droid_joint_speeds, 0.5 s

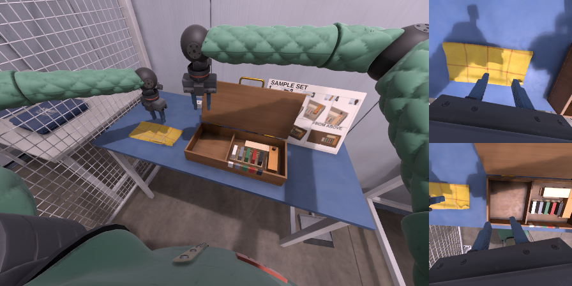R joints 101 15 -89 111 96 -89 87, 602 165 266, 8 1 -100, 17 -99 0, 40. L joints 101 71 -108 118 86 -82 33, 661 422 117, 2 4 -100, -24 -97 -5, 50. Torso joints 680. Base. Head 12 48. Camera 141 21 587, 65 13 -74, 20 -98 0

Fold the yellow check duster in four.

[0.02, 0.21, 0.11, 0.02, 0.15, -0.11, -0.87, 0.64, -0.03, -0.08, 0.03, -0.04, 0.09, 0.02, 0.31, 0.55, 0.003, 0.000, 0.000, 0.000, 0.00, 0.00]
